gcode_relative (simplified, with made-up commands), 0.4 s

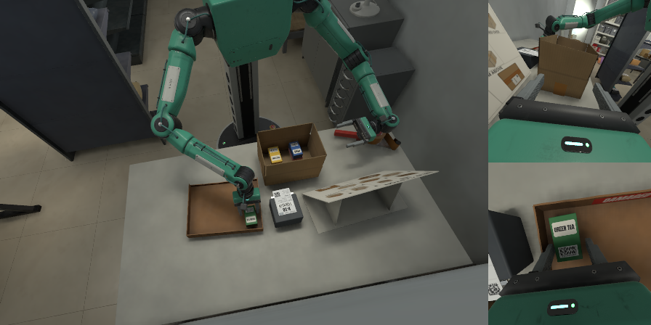R 697 -253 37, 32 -6 -95, -20 -98 0, 63. L 552 271 148, -12 -99 -8, -99 11 6, 100. Base. Camera 1055 -326 1066, -50 11 -86, 33 94 -7

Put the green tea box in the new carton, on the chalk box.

T1 G91 G1 X-1.1 Y-3.6 Z-6.5
